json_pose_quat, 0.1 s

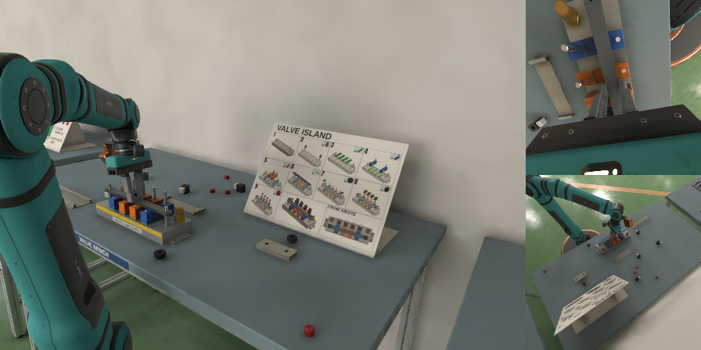R 355 124 83, -4 -17 -98, -98 22 0, 21. Camera -385 -568 469, 88 37 -31, 40 -92 4
{"arm": {"position": [0.355, 0.124, 0.083], "rotation": [0.068, 0.622, -0.778, 0.056], "gripper": 0.021}}

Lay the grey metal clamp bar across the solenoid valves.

{"arm": {"position": [0.355, 0.124, 0.081], "rotation": [0.067, 0.622, -0.778, 0.056], "gripper": 0.009}}
